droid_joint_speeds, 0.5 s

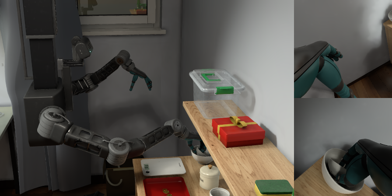R joints 67 18 -63 63 -147 52 -143, 776 -89 72, 26 4 -97, 95 16 26, 17, tips 16 30 124, 21 63 125, 4 61 125, -13 61 121. L joints 62 64 -29 116 68 -98 36, 509 336 289, 0 0 -100, -100 0 0, 96, tips 15 12 123, 21 -106 124, 4 -106 125, -13 -107 122. Torso joints 247. Base. Camera 287 -1911 1027, 11 94 -33, 99 -12 0

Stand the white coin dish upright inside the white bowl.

[0.14, -0.16, 0.01, -0.32, 0.30, 0.20, -0.27, 0.73, -0.001, -0.003, 0.000, 0.000, 0.000, 0.000, 0.000, 0.000, 0.000, 0.000, 0.000, 0.000, 0.00, 0.00, 0.00, 0.00, 0.00, 0.00, 0.00, 0.00, 0.000, 0.000, 0.000, 0.000, 0.000, 0.000, 0.000, 0.000, 0.000, 0.000, 0.000, 0.000, 0.000, 0.000, 0.000, 0.000]
